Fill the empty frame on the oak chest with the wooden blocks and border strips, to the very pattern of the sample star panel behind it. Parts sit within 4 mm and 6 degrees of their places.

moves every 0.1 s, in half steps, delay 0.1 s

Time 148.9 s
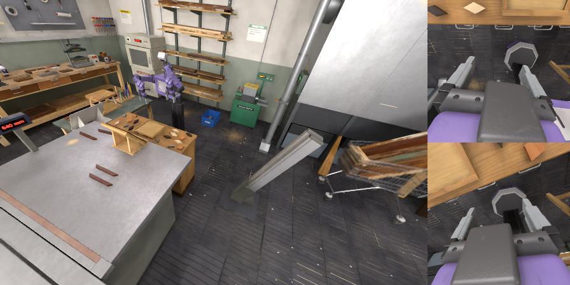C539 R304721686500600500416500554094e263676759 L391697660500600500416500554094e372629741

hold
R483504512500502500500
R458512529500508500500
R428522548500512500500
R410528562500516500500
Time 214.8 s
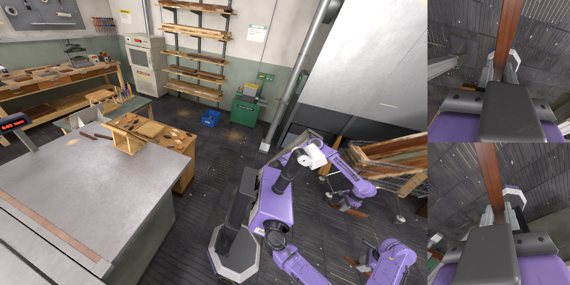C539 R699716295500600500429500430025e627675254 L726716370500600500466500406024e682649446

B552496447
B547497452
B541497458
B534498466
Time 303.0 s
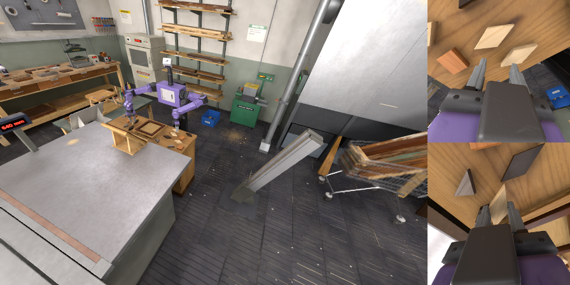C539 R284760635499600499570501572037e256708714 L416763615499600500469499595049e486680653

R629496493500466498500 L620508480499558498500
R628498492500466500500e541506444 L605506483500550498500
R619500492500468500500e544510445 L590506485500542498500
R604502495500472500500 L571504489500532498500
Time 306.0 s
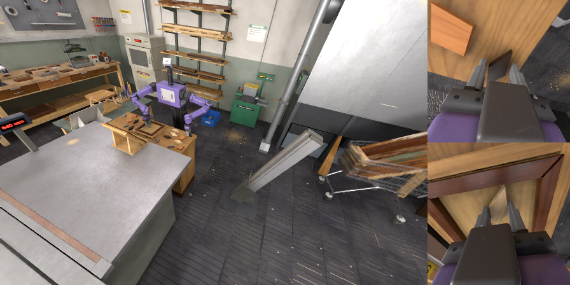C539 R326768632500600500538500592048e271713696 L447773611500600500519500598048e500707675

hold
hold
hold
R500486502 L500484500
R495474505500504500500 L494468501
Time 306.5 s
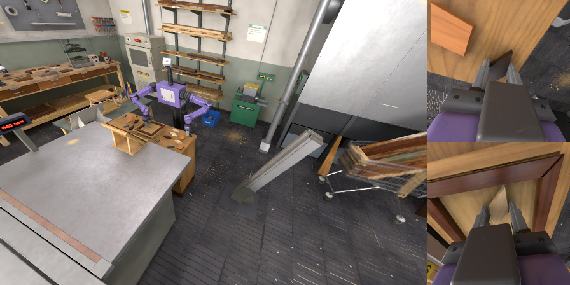C539 R326768632500600500538500592043e271713696 L447773611500600500519500598037e500707675

R469468517498518500500 L466454504500496500500
R439472532500534500500 L434450508500492500500
R406482549500550500500e439504572 L399456510500488500500
R386492561500562500506 L375468513500486500500
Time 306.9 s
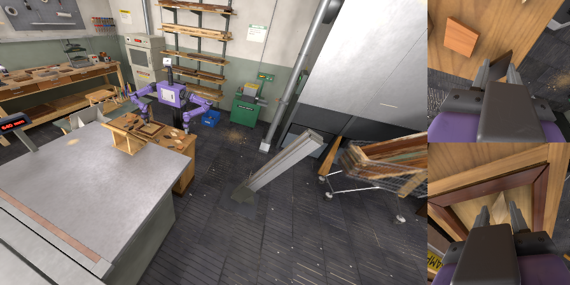C539 R320763635500600499549501587043e267711699 L440766611500600500516500599037e499703672

R376498568500570500500 L363480514500482500500
R374500570500572500500 L358486516501482502500
R374502570502574500500 L356488516501482502500e391396407
R374502570502574500500 L356488516501482502500e381424415
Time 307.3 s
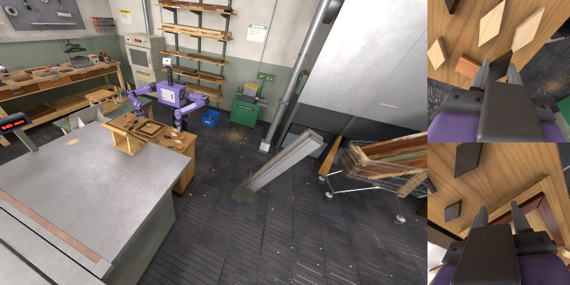C539 R299762646500600499579501561049e256712716 L418762613501600500506500600037e488681655

R374502568500572500500 L354490516500482502500
R374502568500572500500e473488609 L354490516500480502500
R374504568500572500500e480484604 L354490516499480504500
R372504569502572500500e486478598 L354490516499480504500
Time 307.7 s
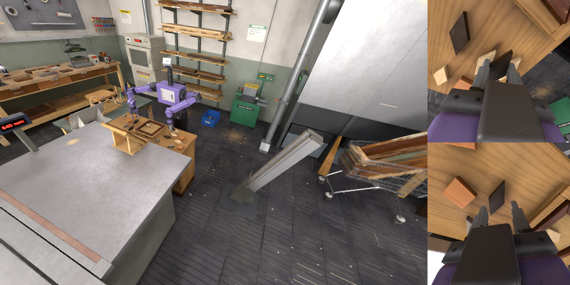C539 R278763658500600499597500522049e249710735 L394760616501600500495500600037e467669642

R372504569502572500500e492472593 L354492516499482504500
R374502568500572500500 L354494516500482502500
R378502567500570500500 L354496516500482502500
R383502564500568502500 L355498514500482502500e368506492
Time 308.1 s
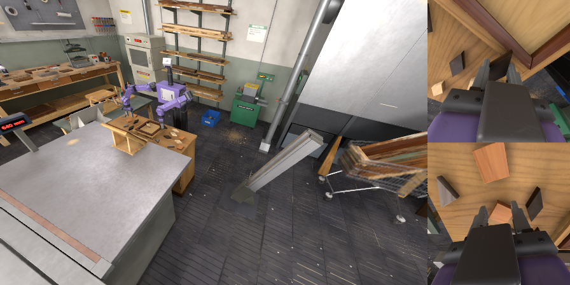C539 R256764669500600499598500480049e247706751 L369759618501600500484500599037e444664635

R395502557502560500500 L355498514500480502500e370514501
R410502548500552500500 L355500514500480502500e372522508
R431502537500538500500 L359500513500482502500e374526516
R450502527500528502500 L365500512500482502500e381532522
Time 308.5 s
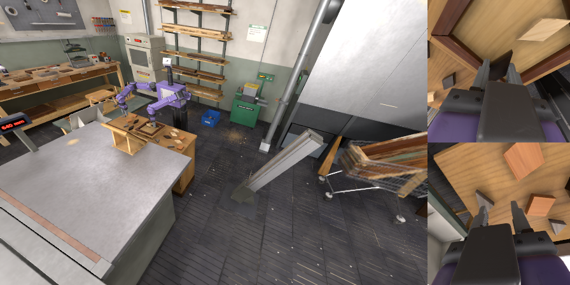C539 R239764678500600499585499447049e248701761 L345759620501600500473500596037e421666635

R471500516500516502500 L380500512500484502500
L397502510500486502500
L422506508500490502500
L444506503
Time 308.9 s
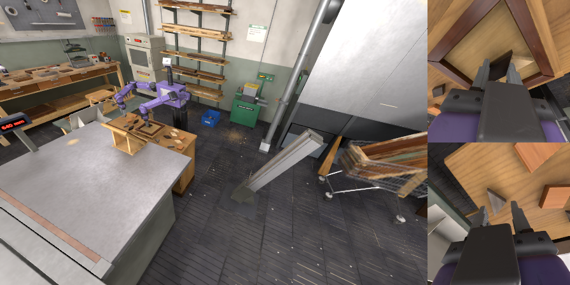C539 R233764681500600499580500439049e248699764 L325759623501600501465500594037e402671639

L467504500500496502500
hold
hold
hold
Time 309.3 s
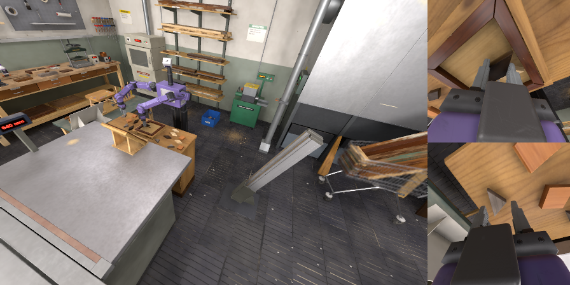C539 R233764681499600499580500440049e248699764 L320760623500600500463500593037e395675641

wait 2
R496508499 L500506498
R495516497 L500514498
R495526497 L500520498
R497530497 L500522500
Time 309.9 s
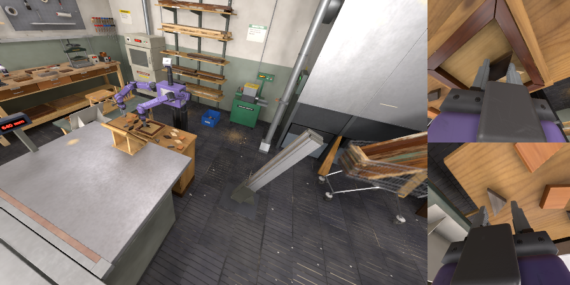C539 R233765681499600499580500440049e248699763 L320761623500600500463500593037e395675641

R498530500 L500524500
R500526500 L501524502
R500520500 L502520500
R500514500 L500516500
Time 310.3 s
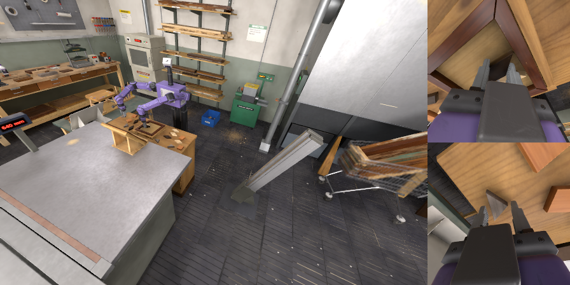C539 R233770680500600499580500440049e248701762 L320765623500600500463500593037e394677641

L500512500
L500510500
hold
hold
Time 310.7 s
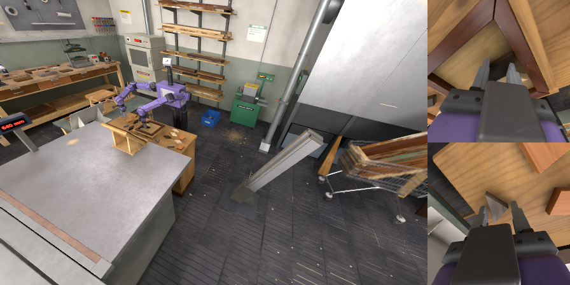C539 R233772680500600499580500440049e248701762 L320768623500600500463500593037e394678641

hold
R500500500500500500478 L500500500500500500510
L500500500500500500506
hold
